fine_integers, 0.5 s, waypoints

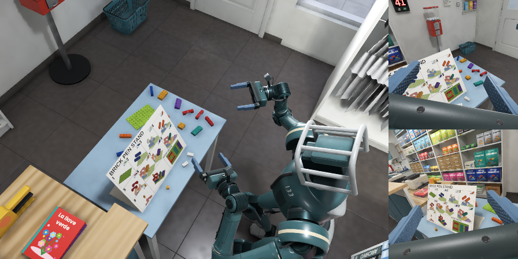R 391 -301 393, 92 39 -7, 39 -92 -3, 110. L 446 32 402, 63 -75 -20, -77 -56 -31, 110. Base. Camera 422 582 1447, 9 -53 -84, -97 -24 5
39090,-30072,39282,-20664,-3931,-19150,11000,44611,3217,40233,18153,-12376,17257,11000,0,0,0

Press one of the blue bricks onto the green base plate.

39115,-30089,39267,-20664,-3925,-19146,11000,44636,3205,40215,18160,-12379,17255,11000,-1160,-3731,511
